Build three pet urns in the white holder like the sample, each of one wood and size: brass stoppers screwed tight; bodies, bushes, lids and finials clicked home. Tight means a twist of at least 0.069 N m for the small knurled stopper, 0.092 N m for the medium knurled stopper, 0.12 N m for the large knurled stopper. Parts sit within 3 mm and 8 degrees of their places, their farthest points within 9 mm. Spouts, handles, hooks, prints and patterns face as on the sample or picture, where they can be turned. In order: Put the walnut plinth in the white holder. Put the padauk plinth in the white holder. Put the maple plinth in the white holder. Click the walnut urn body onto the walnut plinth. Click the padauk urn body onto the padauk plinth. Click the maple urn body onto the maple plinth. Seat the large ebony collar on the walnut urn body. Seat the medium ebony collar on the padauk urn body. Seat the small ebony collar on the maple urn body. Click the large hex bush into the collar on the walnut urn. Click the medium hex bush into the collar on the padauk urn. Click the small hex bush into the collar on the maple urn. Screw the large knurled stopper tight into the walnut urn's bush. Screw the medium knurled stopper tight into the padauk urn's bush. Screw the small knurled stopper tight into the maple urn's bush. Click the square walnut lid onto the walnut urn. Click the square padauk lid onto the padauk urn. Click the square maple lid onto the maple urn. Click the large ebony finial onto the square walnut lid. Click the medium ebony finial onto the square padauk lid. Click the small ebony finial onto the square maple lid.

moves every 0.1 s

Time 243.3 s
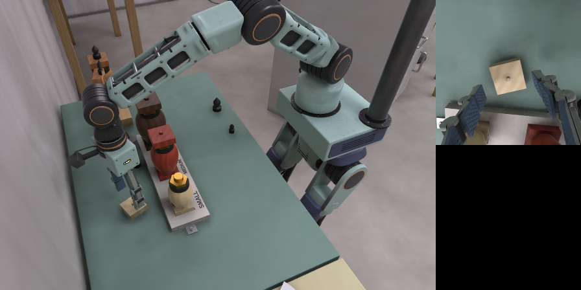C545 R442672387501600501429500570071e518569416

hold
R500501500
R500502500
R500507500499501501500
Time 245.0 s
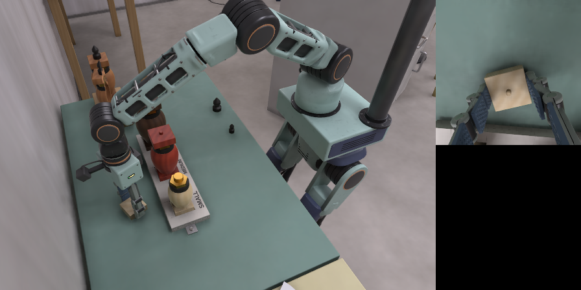C545 R442683387500600500430500571051e515573415

hold
hold
hold
R500489500
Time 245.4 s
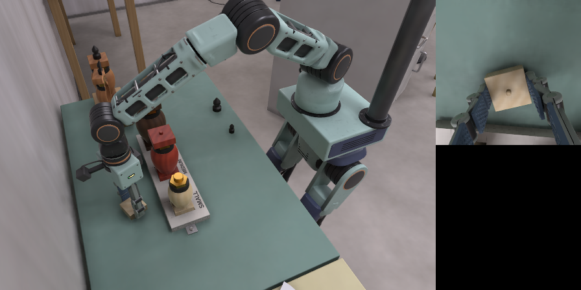C545 R442683387500600500430500571051e515573415

R501477500500501500500
R505463500500504500500
R510454500500507500500
R516451500501510500500
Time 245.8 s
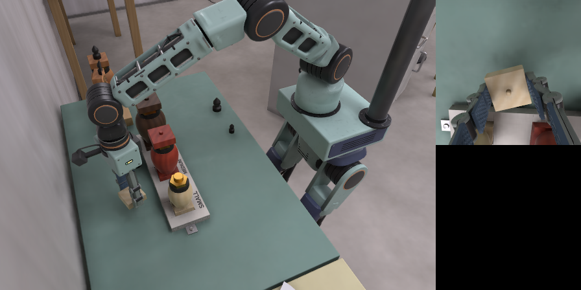C545 R444669387499600499434500575051e520565417

R523453499501511499500
R529457499500511499500
R535461499500511499500
R540466499501511499500
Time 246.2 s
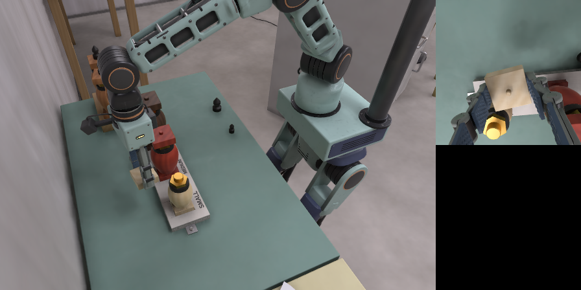C545 R456650387499600499448500585051e533553421

R542470498501511499500e536476509
R537477499501508499500
R531484499500505499500
R519497500
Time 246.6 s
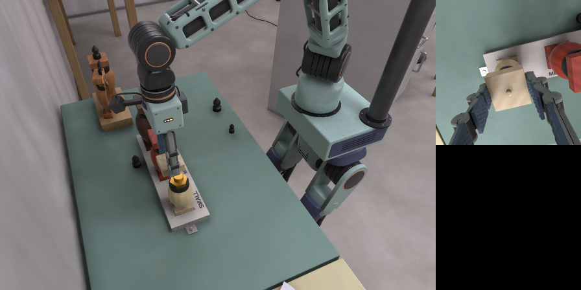C545 R472639386499600499459500591051e547544427

R509506500
hold
R500503500500501500500
hold
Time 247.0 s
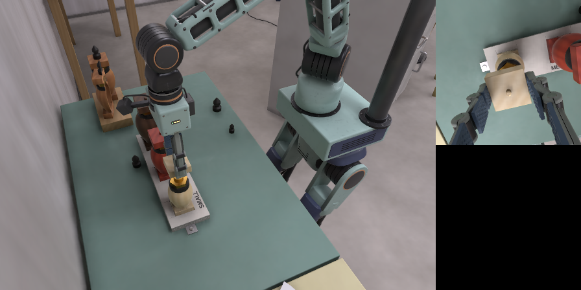C545 R475641386500600500459500591051e548543427

R500500500500500500500
R500501500
R499509501
R499516502
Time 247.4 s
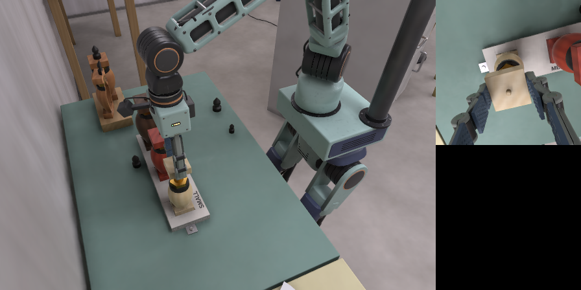C545 R475644387500600500460500592051e547544427

R499518501
R499516500
R500514500
R500512500
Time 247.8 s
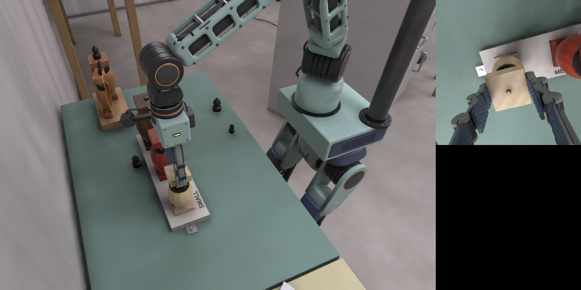C545 R474650387500600500460500592051e546545425

R500511501
R500509501
R500508501
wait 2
R499504501
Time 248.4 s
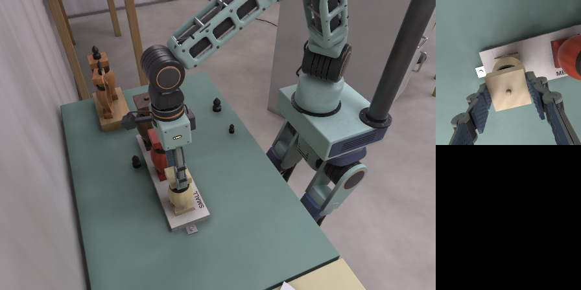C545 R474651387500600499460501592051e545545424

R499501501501500500513
hold
R500500501
hold
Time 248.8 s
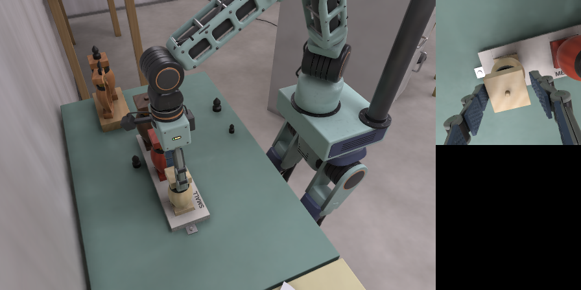C545 R474652387500600500460500592064e545546424

hold
hold
R500489500
R501478502500500500487
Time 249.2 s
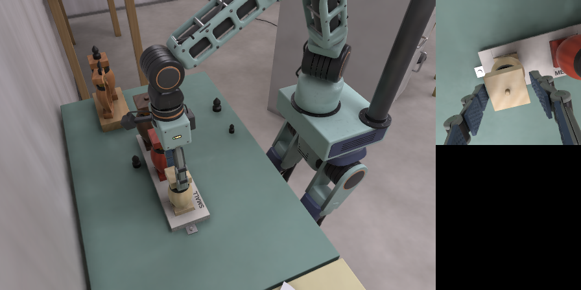C545 R474650387500600500460500592064e546545425

R505474510
R510478520
R515490532
R520503543
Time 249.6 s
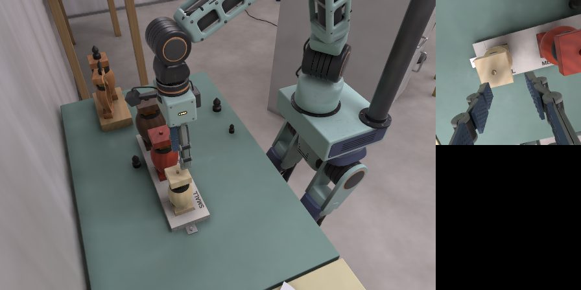C545 R478641395499600500460500591051e551540434

R523511547
R523512549
R521512549
R519513551
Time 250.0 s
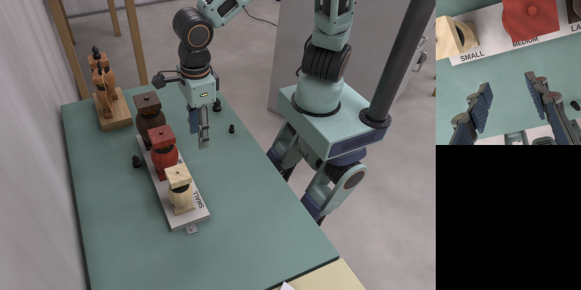C545 R487646414499600499460500591051e559534448

R518513551
R516512551
R513512552
R511512552
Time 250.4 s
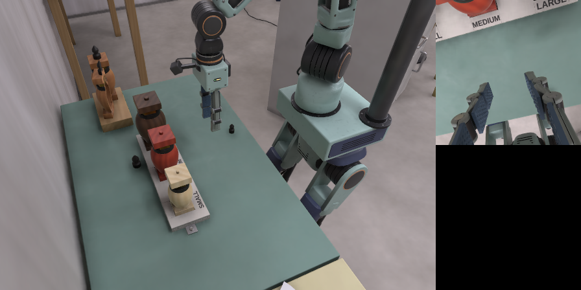C545 R494651436499600499459500591051e564532460

R510512552
R507513554
R505513554
R503512553
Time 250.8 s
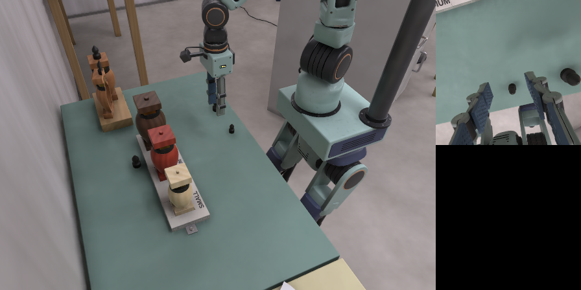C545 R497657460500600499459501591051e566532464

R501512552
R500513552
R499512549e472505486
R499512543e469506488
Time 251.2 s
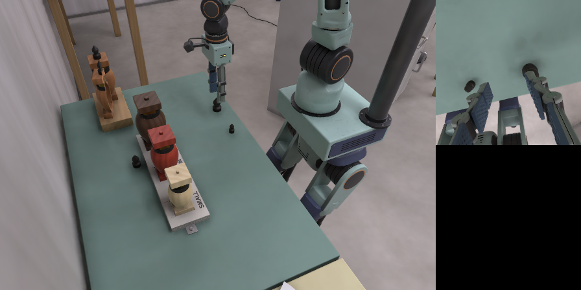C545 R498662482500600499460501591051e557533460

R499514528501500500500
R499515514
R499510504
R500503501
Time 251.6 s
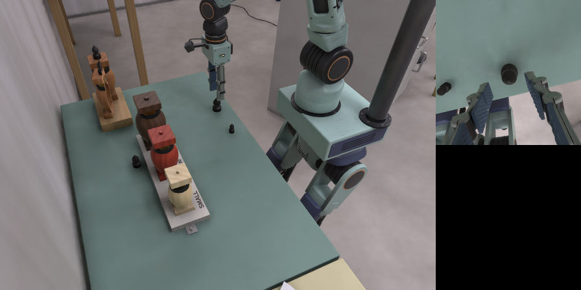C545 R498668493501600500460500592051e548535458

hold
hold
R499510500
R499520501
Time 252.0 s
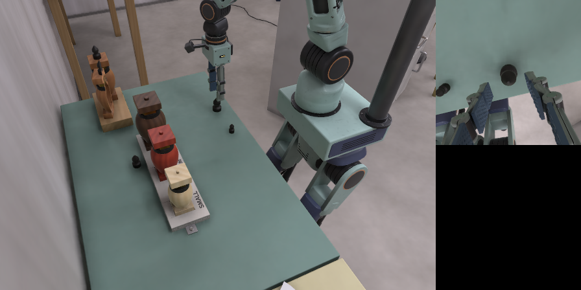C545 R498670493500600500460500591051e546536457

R499528501
R499531500
R500526500500500501500
R500516500
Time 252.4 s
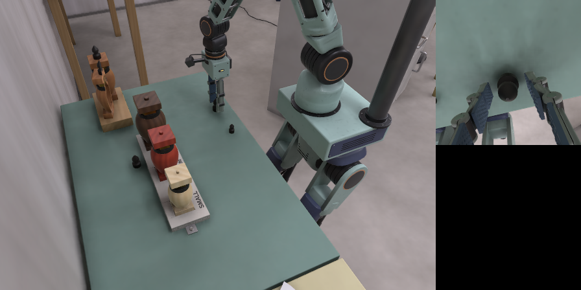C545 R497682493501600500460500591051e534541457

R500507500
hold
R500500500
R500500500500500500469
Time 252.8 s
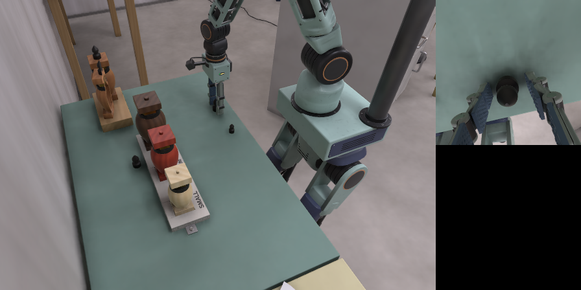C545 R497684494500600500460500591051e533541458

hold
hold
hold
hold
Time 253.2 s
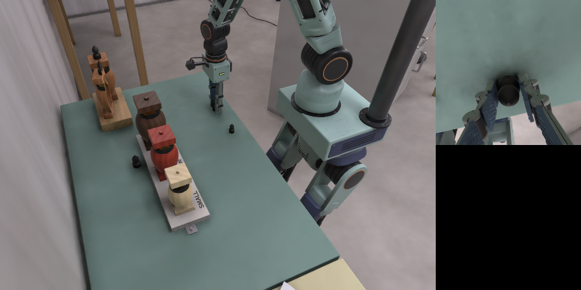C545 R497684494500600500460500591030e532542458

hold
hold
hold
R500490500
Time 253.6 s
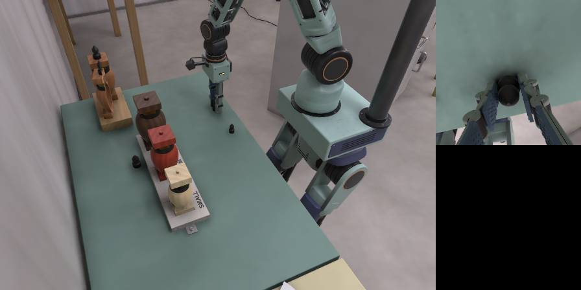C545 R497684494500600500460500591030e532542458

R499478499
R496465496
R492456491
R485456485
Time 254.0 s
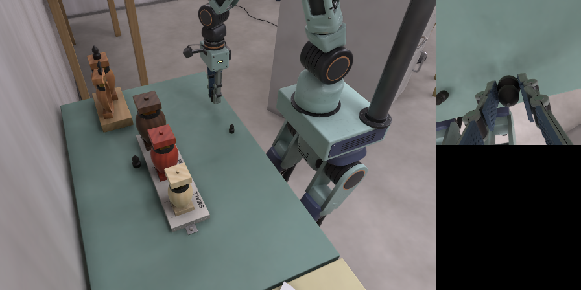C545 R495670491499600500460500591030e546536457

R478459480
R471465475e510498493
R467469471
R466473469
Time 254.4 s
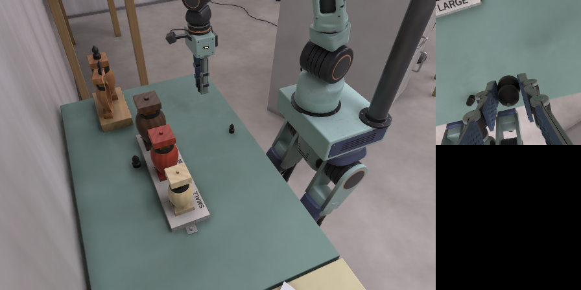C545 R486655483500600500460500592030e552534455

R466475470
R466475469
R465474468
R466475469
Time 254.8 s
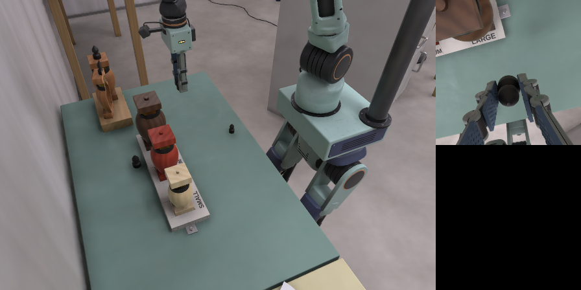C545 R469642467500600501460499592030e547536449

R467476470
R466475470
R467476470e479513482
R472481475
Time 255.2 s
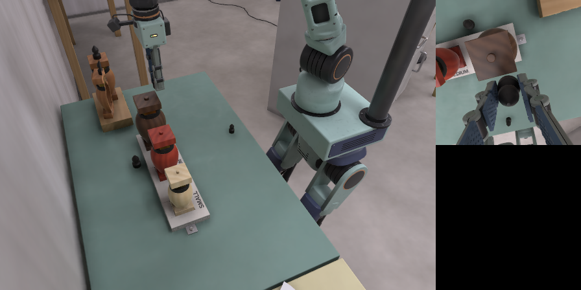C545 R456633456500600500460500592030e539541442

R478487480
R486497488
R493506495
R497507498
